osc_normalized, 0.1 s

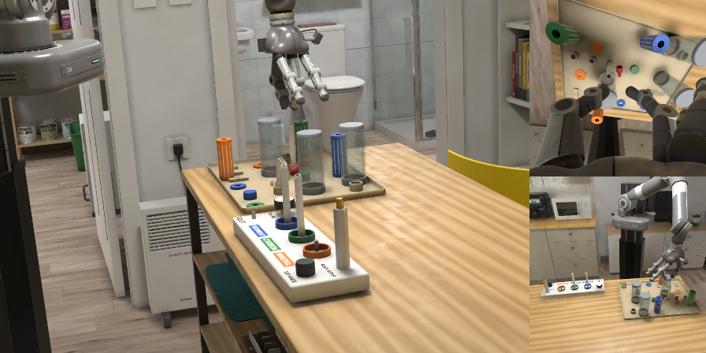R 506 404 184, 3 -6 -100, 61 -79 7, 27, tips 0 -26 176, 30 124 157, 0 24 178, -30 125 157. Base. Camera 951 -1618 534, -24 94 -25, 97 23 -7

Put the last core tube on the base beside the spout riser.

[-0.005, 0.029, -0.031, -0.002, -0.003, -0.009, 0.65, 0.000, 0.000, 0.000, 0.000, 0.000, 0.000, 0.000, 0.000, 0.000, 0.000, 0.000, 0.000, 0.000, 0.000, 0.000]
